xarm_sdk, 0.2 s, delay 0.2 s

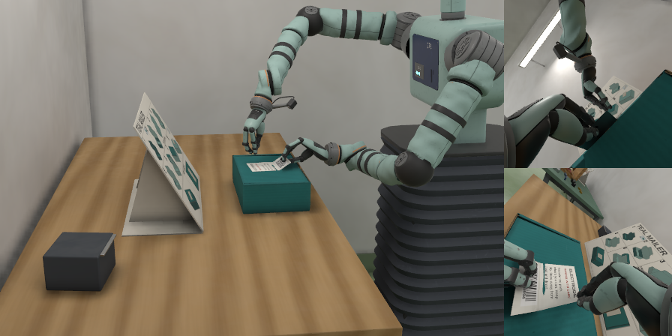R 559 -22 118, 0 0 -100, 66 75 0, 0, tips 12 33 104, 18 40 105, 3 40 105. L 474 6 97, 86 4 -50, -50 -3 -86, 0, tips 13 -34 104, 18 -43 105, 4 -43 104. Base. Camera 761 1660 600, -11 -95 -30, -99 11 0
right.set_servo_cartesian([559.1, -22.1, 118.0, -180.0, 0.1, 138.7])
right.set_gripper_position(0)
right.move_thumb(11.8, 33.2, 104.1)
right.move_index(18.1, 40.2, 104.8)
right.move_middle(3.2, 40.4, 104.9)
left.set_servo_cartesian([474.4, 5.7, 96.5, -120.3, -0.2, -87.1])
left.set_gripper_position(0)
left.move_thumb(12.7, -34.2, 104.0)
left.move_index(18.2, -43.0, 105.4)
left.move_middle(3.6, -43.2, 104.1)
base.move(0.0, 0.0, 0.0)

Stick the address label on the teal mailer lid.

right.set_servo_cartesian([559.5, -5.4, 109.4, -180.0, 0.0, 138.2])
right.move_thumb(12.5, 36.4, 103.4)
right.move_index(18.6, 40.8, 104.6)
right.move_middle(3.3, 40.9, 105.0)
left.set_servo_cartesian([476.7, 3.0, 96.2, -120.3, -0.1, -91.1])
left.move_thumb(11.8, -41.4, 101.7)
left.move_index(17.5, -37.7, 103.3)
left.move_middle(3.3, -40.5, 102.6)
base.move(0.0, -0.1, 0.0)
